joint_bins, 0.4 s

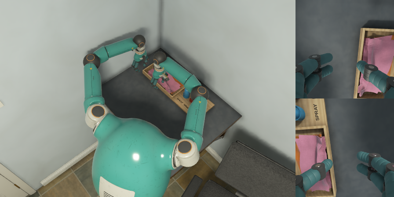R joints 110 20 -66 70 -93 97 98, 506 84 173, 1 0 -100, -90 44 -1, 41, tips 0 -29 145, 12 28 147, -12 28 147. L joints 104 62 -75 80 -83 90 15, 581 244 173, 2 0 -100, 90 -43 1, 40, tips 0 29 145, 12 -28 146, -12 -28 146. Torso joints 434. Base. Camera -445 -296 1550, 50 24 -83, 41 -91 -2

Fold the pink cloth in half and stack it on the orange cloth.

128 128 130 131 130 129 132 83 128 128 128 128 128 128 128 128 128 128 130 128 131 130 131 129 82 128 128 128 128 128 128 128 128 128 128 128 128 128
